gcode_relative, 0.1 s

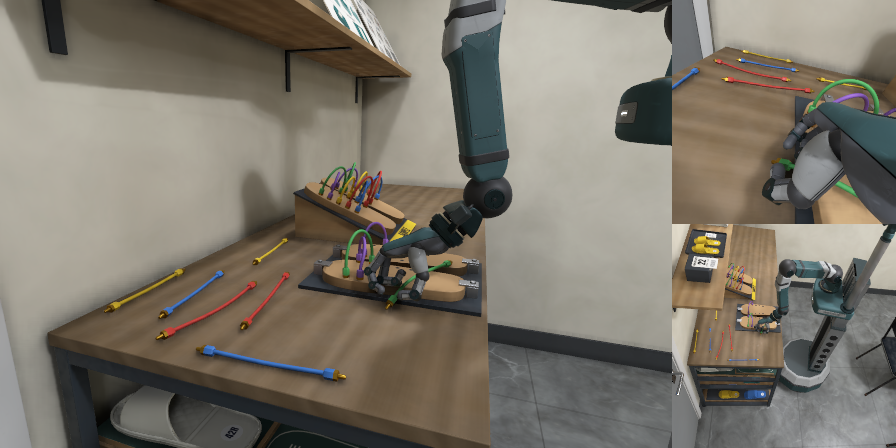R 447 231 18, 4 47 -88, 100 -10 0, 13, tips 18 27 107, 18 67 108, 6 44 71. Base. Camera 219 822 307, 48 -84 -25, -87 -50 1

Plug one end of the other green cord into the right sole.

G91 G1 X-0.5 Y-0.1 Z5.2 A0.0 B0.0 C0.0 S13.2
